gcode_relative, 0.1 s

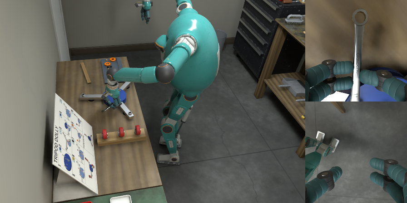R 307 -310 210, 0 0 -100, 47 -88 0, 40, tips 0 -29 145, 12 28 146, -12 28 146. L 387 461 36, 9 -5 -99, 86 -50 10, 6, tips 0 12 130, 12 -11 131, -12 -11 131. Base. Camera 47 1694 1187, 6 -75 -66, -99 -13 5

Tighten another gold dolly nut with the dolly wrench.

T1 G91 G1 X0.0 Y0.0 Z0.0 A0.0 B0.0 C0.0 S39.3
T2 G91 G1 X-0.7 Y0.6 Z0.2 A-0.1 B-0.1 C0.8 S0.0
